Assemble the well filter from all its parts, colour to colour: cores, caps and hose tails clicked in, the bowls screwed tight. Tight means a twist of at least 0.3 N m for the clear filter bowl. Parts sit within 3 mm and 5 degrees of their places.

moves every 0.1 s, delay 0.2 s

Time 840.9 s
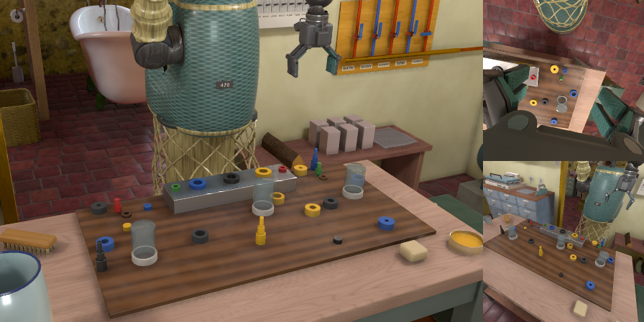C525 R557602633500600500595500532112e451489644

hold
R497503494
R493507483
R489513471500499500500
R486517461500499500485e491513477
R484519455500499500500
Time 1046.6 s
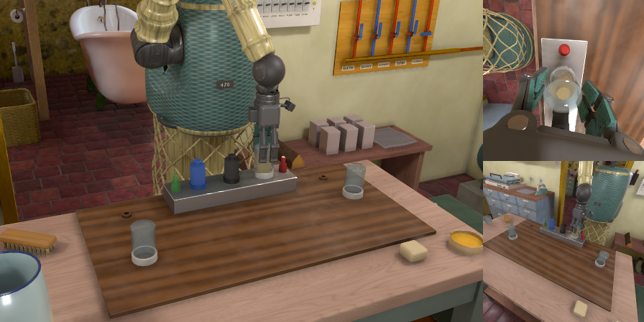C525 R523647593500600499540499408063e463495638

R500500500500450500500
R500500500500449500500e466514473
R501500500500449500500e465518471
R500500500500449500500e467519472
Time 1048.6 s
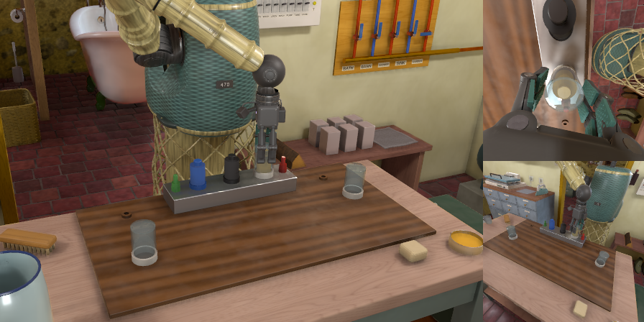C525 R523647593501600499493501600052e420527599

hold
hold
R500501499500513500490e504496503
R500502500500526500500
R500502500500531500500e510488508
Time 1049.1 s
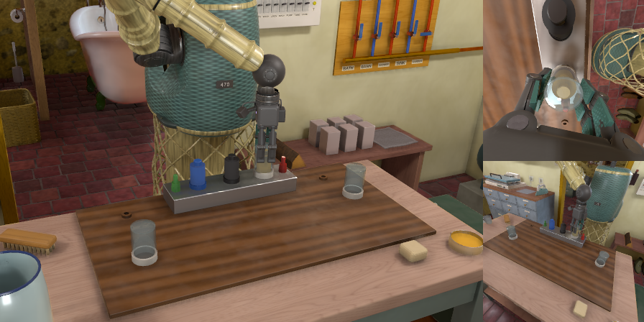C525 R523647593501600499496501600052e421526600

R500503500500532500500
R500503500500532500500
R500503500500532500500e513487510
R500503500500532499500
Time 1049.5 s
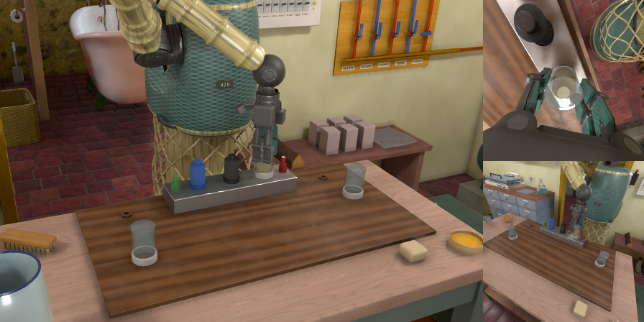C525 R523647593500600499547501588052e426520604

R501503501500532499500
R501502501500532499500e515486511
R501502501500531499500
R501502501500524499500
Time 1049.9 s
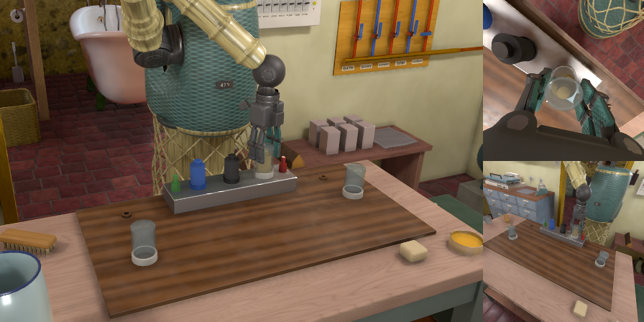C525 R523647593500600499582501557052e431514610

R501500500500490500500e494505495
hold
hold
hold
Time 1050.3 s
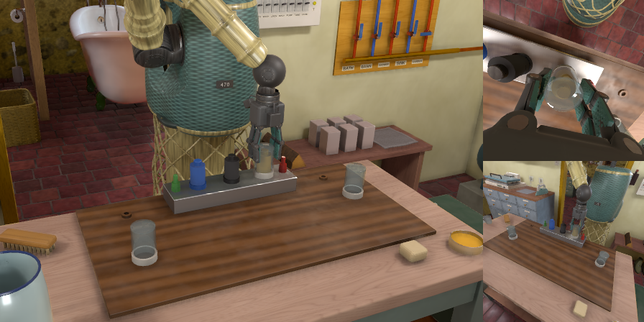C525 R523647593500600499584501554052e432513610

R501500500
R501500500500502500500
R501501500500506500500
R501502500500510500500
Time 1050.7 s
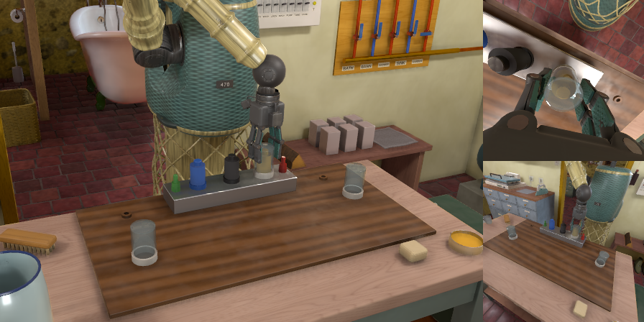C525 R523647593500600499584501554052e432513610

R500502500500512500500
R500503500500513500500
R500503500500513500500
R500504500500512500500e506498503
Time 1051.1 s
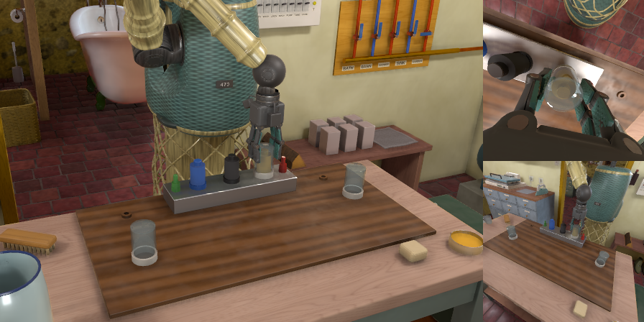C525 R523647593500600499591501542052e435511612

R500504500500511500500
R500504500500511500500
R501504500500511500500
R501500500500499500500
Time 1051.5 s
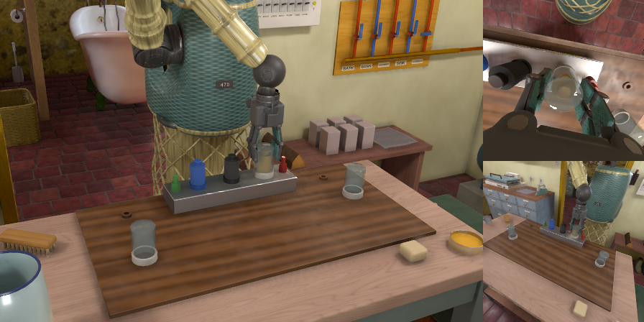C525 R523648593500600499596500529052e436510614

hold
hold
hold
hold
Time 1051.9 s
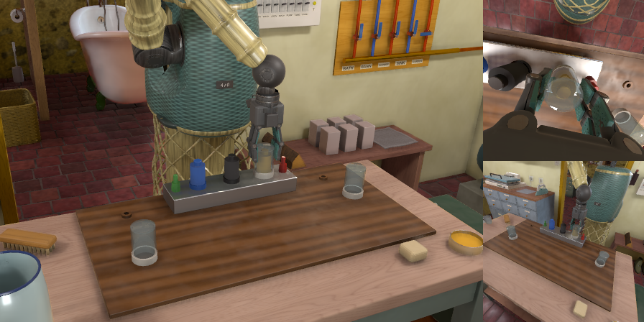C525 R523648593500600499596500529052e436510614

R500500500500501500500
R500500500500503500500
R501500500500504500500
R501500500500504500500
hold
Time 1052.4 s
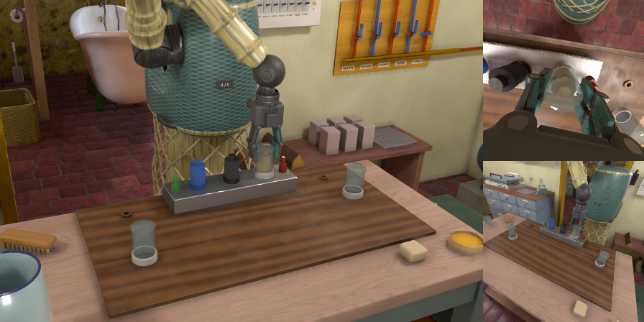C525 R523648593500600499596500527052e436509614

hold
R501500500500502500514
hold
hold
R500500500
